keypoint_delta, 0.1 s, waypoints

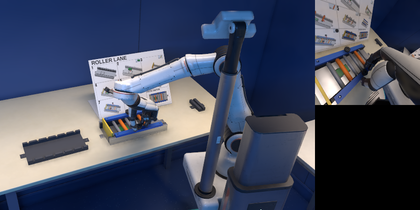R -14 982 1315, 0 100 1, 63 -1 78, 40, tips 22 38 176, 34 99 178, 9 99 178, -14 57 94, -30 55 84. Base. Camera 1054, 4 55 84, 100 -7 0

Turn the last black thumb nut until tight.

R498500506498499496504500502t500496500r500500500l500500500 B500500500
